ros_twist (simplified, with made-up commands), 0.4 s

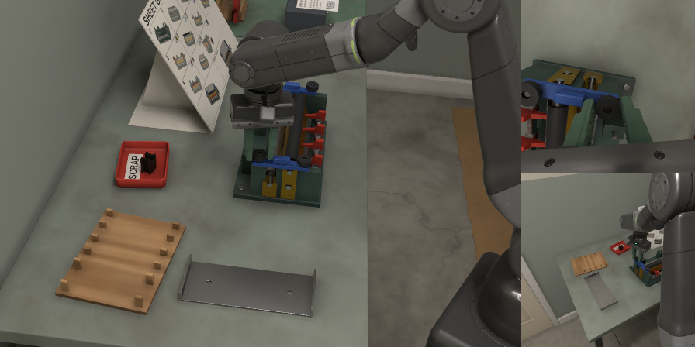R 587 54 113, 0 0 -100, 70 72 0, 29. Base. Camera 2 912 901, 44 -64 -63, -80 -59 5

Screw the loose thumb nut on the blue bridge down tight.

twist: {linear: {x: -0.001, y: 0.000, z: 0.002}, angular: {x: 0.00, y: 0.01, z: 1.70}}
gripper: {position: 0.015}
cmd_vel: {linear: {x: 0.000, y: 0.000}, angular: {z: 0.000}}
